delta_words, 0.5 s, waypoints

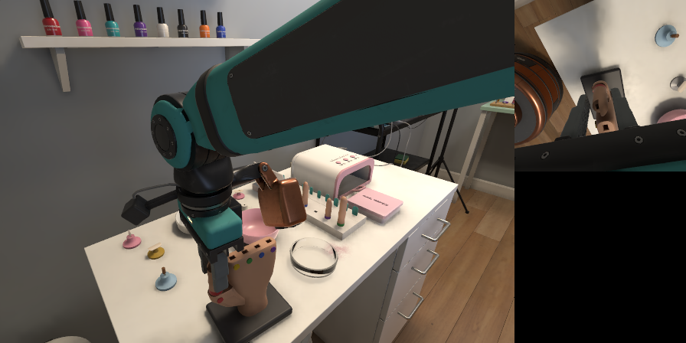R -68 307 300, 0 100 0, -55 0 84, 32. Camera 435, 0 42 91, 100 1 0

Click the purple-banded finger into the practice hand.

R right 4 up 49 away 5 ccw 2
